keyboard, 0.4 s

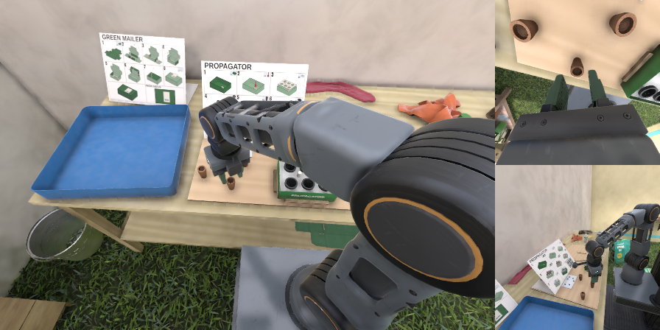R -47 468 313, 1 100 0, 90 -1 44, 36. Base. Camera 553, 0 81 59, 100 0 0

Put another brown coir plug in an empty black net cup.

> f1 w1
